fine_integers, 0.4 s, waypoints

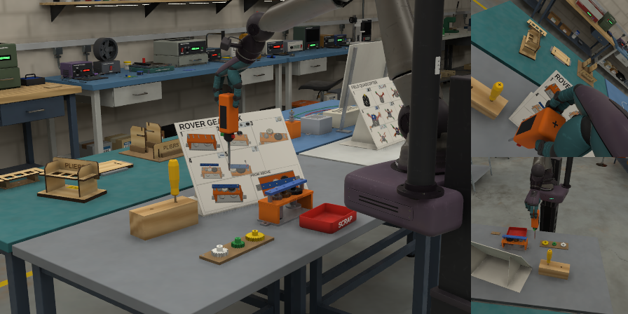R 632 132 1237, 0 0 -100, 99 15 0, 36, tips 15 20 124, 25 71 125, 7 71 125, -10 43 56, -22 41 51. Base. Camera -861 1145 1523, 80 -55 -24, -57 -82 -2
63232,13220,123718,20427,23837,-23,3550,1488,2048,12412,2474,7068,12524,669,7129,12500,-995,4296,5579,-2182,4144,5075,0,0,0

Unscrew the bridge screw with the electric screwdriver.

62026,689,122920,20434,23835,-43,2050,2086,6349,10612,2074,4868,11824,543,4943,11604,-1008,4321,5567,-2108,4059,5145,-1,0,0
